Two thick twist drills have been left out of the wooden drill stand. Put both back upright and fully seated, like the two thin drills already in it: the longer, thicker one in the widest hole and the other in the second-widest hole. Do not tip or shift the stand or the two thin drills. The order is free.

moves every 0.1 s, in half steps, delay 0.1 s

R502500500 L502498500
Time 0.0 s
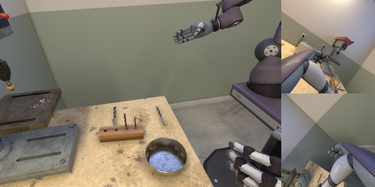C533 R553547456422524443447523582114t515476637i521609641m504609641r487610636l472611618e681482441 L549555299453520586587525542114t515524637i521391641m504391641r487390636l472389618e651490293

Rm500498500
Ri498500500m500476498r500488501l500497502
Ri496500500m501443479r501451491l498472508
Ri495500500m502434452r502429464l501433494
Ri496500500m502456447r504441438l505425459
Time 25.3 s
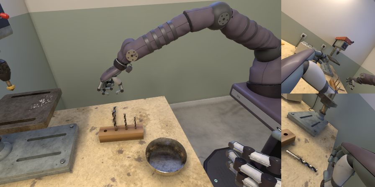C533 R460606418500600501401500486014t515520622i515564623m507535579r491532570l478532563e572521420 L548555299453520586588525542114t515524637i521391641m504391641r487390636l472389618e652490293

hold
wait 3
R502520490i500499500
R502542480t500503499i501496498m500500499r500500499l500500499
R505572470500498502500t500501500i500499500m500500501r500499500l501500500
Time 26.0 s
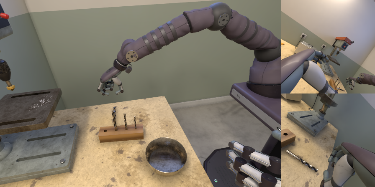C533 R460608418501600500401501486014t515520622i515564623m507535579r491532570l478532563e572522420 L548555299453520586588525542114t515524637i521391641m504391641r487390636l472389618e652490293

R503586468t500502499i500498499m500500499r500500499l500500499
R504584472t500499500i500501500m500500501r500500501l500500501
R504570482t500501500i500498499m500500499r500501500l499500500
R502548492t501503500i501496499m500500496r500501497l500501497
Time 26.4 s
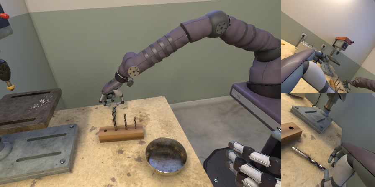C533 R460621412500600500401500485012t515522621i516562622m507535579r491532570l478532562e570528417 L548555299453520586588525542114t515524637i521391641m504391641r487390636l472389618e652490293

R502534498t501504499i501495498r500500496l500500497
R502520500t500499500i500501501m500500502r500499501l500500501
R502512500
hold
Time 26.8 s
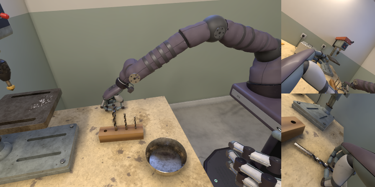C533 R460627412500600500401500485008t516524621i516560622m507535578r491532568l478532561e568532416 L548555299453520586588525542114t515524637i521391641m504391641r487390636l472389618e652490293

R502500502
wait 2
Rt500505501i500496501
R502500502
Ri500495500
Rt501502500i501495500
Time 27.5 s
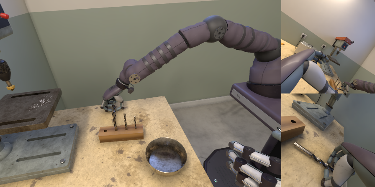C533 R460627412499600500401500485006t516525622i516558623m507535580r491532570l478532562e568532416 L548555299453520586588525542114t515524637i521391641m504391641r487390636l472389618e652490293

Ri501495500
Rt500497500i501495500
Ri500495500
Ri500495500
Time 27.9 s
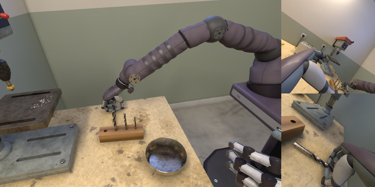C533 R460627412500600500401500485003t516526622i517552623m507535580r491532570l478532562e568532416 L548555299453520586588525542114t515524637i521391641m504391641r487390636l472389618e651490293

Ri500495500
Ri500498500
Rt500504499i500498498m500500499r500500499l500500499
Rt500508498i501495497m500500496r500501497l500500497
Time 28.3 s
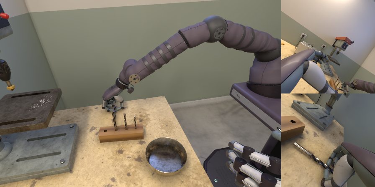C533 R460627412499600500401499485003t516524622i517549623m507535579r491532570l478532562e568532416 L548555299453520586588525542114t515524637i521391641m504391641r487390636l472389618e652490293

R504500501t501509497i502493495r500500496
Rm500500496r500500496l500501497
Rt501507498i502491496m500500496r500501496l500501497
Rt500506498m500500496r500501496l500501497
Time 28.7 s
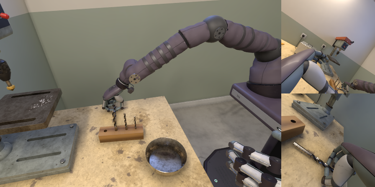C533 R460628412500600500401500485000t517528621i518550622m507535575r491532566l478532559e568532416 L548555299453520586588525542114t515524637i521391641m504391641r487390636l472389618e652490293

Rm500500496r500501497l500501497
Ri500490495m500500496r500501497l500501497
hold
Rm500501497r500501497l500501497
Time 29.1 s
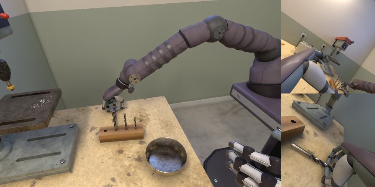C533 R460627411500600500401500485000t516529622i518550623m507535569r491534561l478534555e568532416 L548555299453520586588525542114t515524637i521391641m504391641r487390636l472389618e652490293

R502498502
R500492502506498501500m500501498r500501498l500501498
R498482500512496503500m500502498r500502499
R495470497520494504500
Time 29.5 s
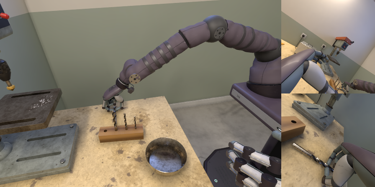C533 R460627412500600501401500485000t516529622i517550623m507536567r491535558l477535552e568532415 L548555299453520586588525542114t515524637i521391641m504391641r487390636l472389618e652490293

R493460494525490506500
R488456489531486507500
R485454484537480508500
R482456480539476511500
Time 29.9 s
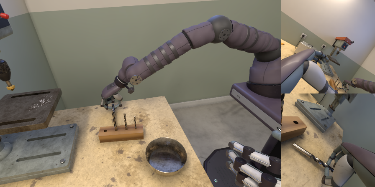C533 R459622411496599514402499480000t516529622i517550623m507538565r491537558l477535552e570531409 L548555299453520586588525542114t515524637i521391641m504391641r487390636l472389618e652490293

R479456477536472512500
R479460475534470514500
R479464473531468515500
R482468471529466515500
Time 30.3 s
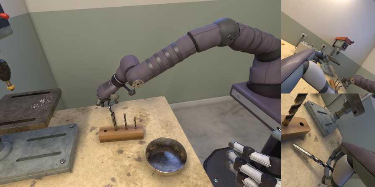C533 R455615408486593533406499465000t516529622i517550623m507538565r491537558l477535552e573532402 L548555299453520586588525542114t515524637i521391641m504391641r487390636l472389618e652490293

R483470467527464516500
R485470468525464516500
R487470466525464518500
R491472467522464519500
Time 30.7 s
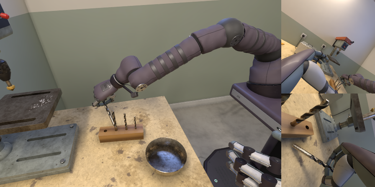C533 R450609403468584544417498444000t516529622i517550623m507538565r491537558l477535552e576531397 L548555299453520586588525542114t515524637i521391641m504391641r487390636l472389618e652490293

R493474466522462519500
R498476465520462519500
R500478465520462521500
R502476464518462520500
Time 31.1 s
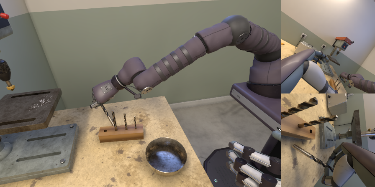C533 R448604397449573545432498427000t516529622i517550623m507538565r491537558l477535552e578529395 L548555299453520586588525542114t515524637i521391641m504391641r487390636l472389618e652490293

R504476466516460520500
R504472466514458518500
R504470466511458513500
R500462465508456508500
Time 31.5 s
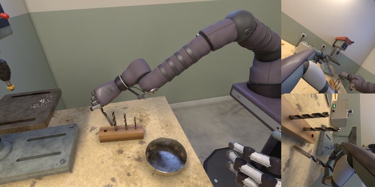C533 R447600390432562538451499413000t516529622i517550623m507538565r491537558l477535552e580524397 L548555299453520586588525542114t515524637i521391641m504391641r487390636l472389618e652490293

R499456461507454506500
R499448459507452504500
R501442457507454504500
R502446466508462502500
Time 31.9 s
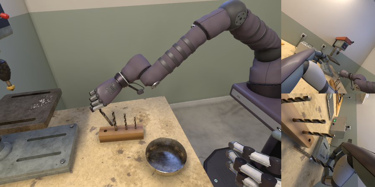C533 R446594383423559524472502404000t516529622i517550623m507538565r491537558l477535552e577519409 L548555299453520586588525541114t515524637i521391641m504391641r487390636l472389618e652490293

R502454474506472501500
R502464480504478501500
R500464484501482504500e480524581
R501464488501484504500e490512537
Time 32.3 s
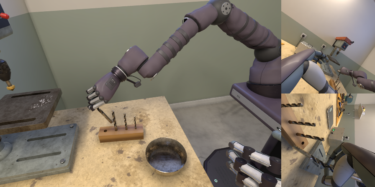C533 R446587376419557512490507401000t516529622i517550623m507538565r491537558l477535552e573518428 L548555299453520586588525542114t515524637i521391641m504391641r487390636l472389618e652490293

R505462477505476503500e502498484
R513460462510466500500e508494448
R515458450515458499500
R516462446516456500500
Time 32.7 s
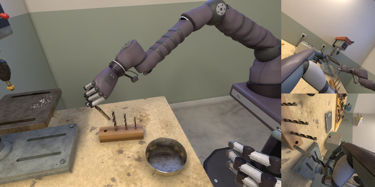C533 R446580372416555503503509400000t516529622i517550623m507538565r491537558l477535552e572519430 L548555299453520586588525541114t515524637i521391641m504391641r487390636l472389618e652490293

R517476444518456500500
R515494442519456498500
R512514445519460498500
R511530451516468500500
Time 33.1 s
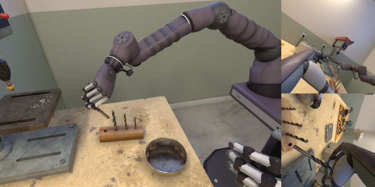C533 R448576361418555487528519406000t516529622i517550623m507538565r491537558l477535552e572523421 L548555299453520586588525542114t515524637i521391641m504391641r487390636l472389618e652490293

R509536461512476501500
R507530471508482500500
R504520484
R503510495502494498500
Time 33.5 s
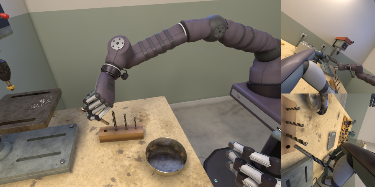C533 R449582353421557479542527413000t517529622i517550623m507538565r491537558l477535552e568533416 L548555299453520586588525542114t515524637i521391641m504391641r487390636l472389618e652490293

hold
hold
hold
hold
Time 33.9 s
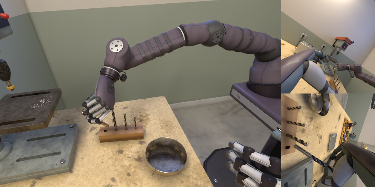C533 R450583352422558477545527415000t517529622i517550623m507538565r491537558l477535552e567536415 L548555299453520586588525542114t515524637i521391641m504391641r487390636l472389618e652490293

hold
R503498503
hold
R503506503503498505500
R505516503508496512500
R507524504513496517500
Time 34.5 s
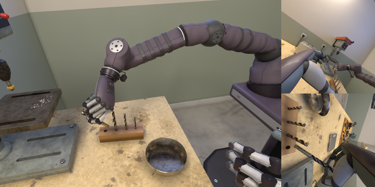C533 R450584352421558477545528415000t517529622i517550623m507538565r491537558l477535552e567536415 L548555299453520586588525542114t515524637i521391641m504391641r487390636l472389618e652490293

R507526504514494520500
R508526502511496515500
R503524503504496509500
R500520500
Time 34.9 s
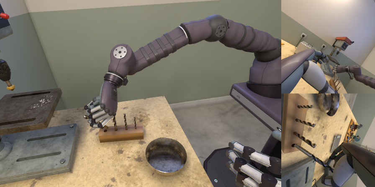C533 R450588353417551479544538419000t517529622i517550623m507538565r491537558l477535552e569531416 L548555299453520586588525542114t515524637i521391641m504391641r487390636l472389618e652490293

R496516499
R497510493498500502500
R497508493
R500502500495500505500
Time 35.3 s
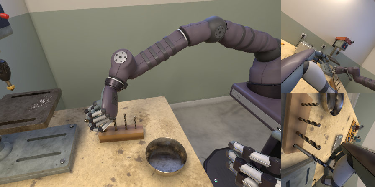C533 R449591352416550478544539419000t517529622i517550623m507538565r491537558l477535552e568533415 L548555299453520586588525542114t515524637i521391641m504391641r487390636l472389618e652490293

R504496509490498508500
R507492516485498511500
R510490519483498513500
R513492517480498514500
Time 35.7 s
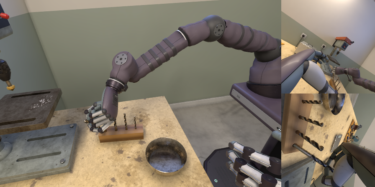C533 R449591352414544474543536417000t516529622i517550623m507538565r491537558l477535552e568530421 L548555299453520586588525542114t515524637i521391641m504391641r487390636l472389618e652490293

R512492519480498514500e494494572
R514492522478498516500
R513490523478498516500
R515492526476498515500
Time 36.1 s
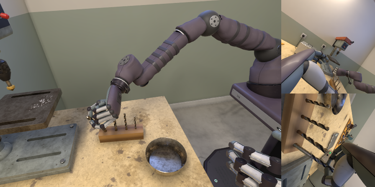C533 R450589355411535469541530414000t516529622i517550623m507538565r491537558l477535552e567529431 L548555299453520586588525542114t515524637i521391641m504391641r487390636l472389618e652490293

R514492528476498515500
R516494528476500515500
R516496530476500515500
R516498528476500515500
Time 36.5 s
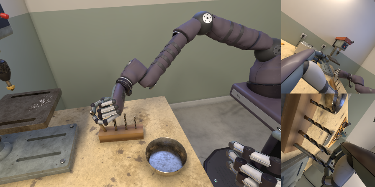C533 R452588358409523465540521411000t516529622i517550623m507538565r491537558l477535552e566532444 L548555299453520586588525541114t515524637i521391641m504391641r487390636l472389618e652490293

R516500530477500513500
R514502528477500513500
R514502528479500512500
R513502523481500510500
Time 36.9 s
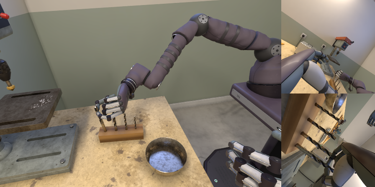C533 R455587363408511462539512409000t516529622i517550623m507538565r491537558l477535552e566535452 L548555299453520586588525541114t515524637i521391641m504391641r487390636l472389618e651490293

R510500519486500507500
R508498512491500504500
hold
hold
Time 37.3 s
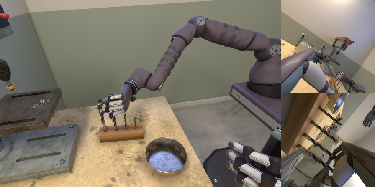C533 R456587366408504462538505408000t517529622i517550623m507538565r491537558l477535552e566538456 L548555299453520586588525542114t515524637i521391641m504391641r487390636l472389618e652490293

hold
hold
R502502502501500496500t499506497i502489494
R502506502503500495500
R502508500504500493500
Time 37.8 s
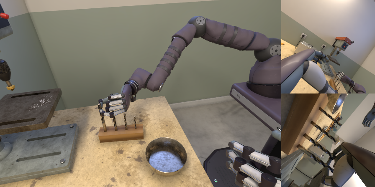C533 R456588366408504462538504408000t516529622i517550623m507538565r491537558l477535552e566538456 L548555299453520586588525542114t515524637i521391641m504391641r487390636l472389618e652490293

R502510500504500493500
R502510500504500493500
R503510503504502491500
R503510503504502491500
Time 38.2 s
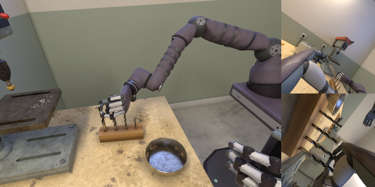C533 R456590366408509462539505408000t516529622i517550623m507538565r491537558l477535552e566537456 L548555299453520586588525542114t515524637i521391641m504391641r487390636l472389618e652490293

R503510503504500491500
R502510500502500492500
R502510500501500494500
R502510500
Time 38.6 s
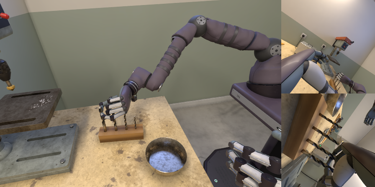C533 R456592366408514463538505408000t516529622i517550623m507538565r491537558l477535552e566537455 L548555299453520586588525542114t515524637i521391641m504391641r487390636l472389618e652490293

R502508502
R502506502
hold
R502498500
hold
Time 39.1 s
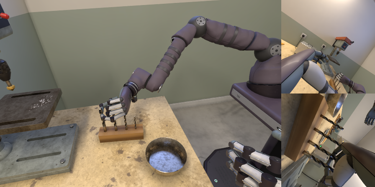C533 R456593366408515463538504408000t516529622i517550623m507538565r491537558l477535552e566537455 L548555299453520586588525542114t515524637i521391641m504391641r487390636l472389618e651490293

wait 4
R503498503t500504498i502491495
Rt500502499i501496498
Rt500499500i500501500
Rt499497500i499503500
Rt499494501i499504499
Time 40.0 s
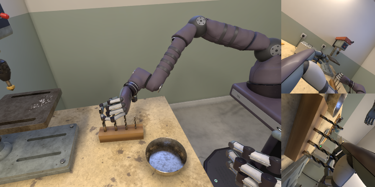C533 R456593366408515463538504408001t516528622i517551624m507538565r491537558l477535552e566537455 L548555299453520586588525542114t515524637i521391641m504391641r487390636l472389618e651490293

Rt499490498i498514498m500498506r500498505l500498504
Rt500492499i499512499m500499507r500496508l500498505
Rt500498499i499507500m500499507r500496508l500498506
Rm500500507r500498506l500499506
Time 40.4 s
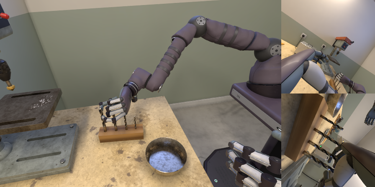C533 R456593366408516463538505408016t515519621i516564622m507536570r491534562l478533555e566537455 L548555299453520586588525542114t515524637i521391641m504391641r487390636l472389618e651490293

Ri500499500m500499506r500500504l500499505
Rm499499505r500500503
Rl500499502
Rm500500502
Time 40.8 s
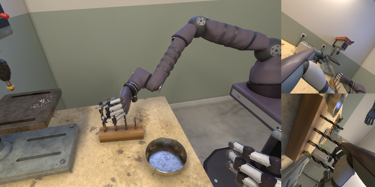C533 R456593366408515463538505408015t515520622i515564623m507535578r491532569l478532562e566537455 L548555299453520586588525542114t515524637i521391641m504391641r487390636l472389618e652490293

R505494503
R509488504
R515480507
R523468509500500498500
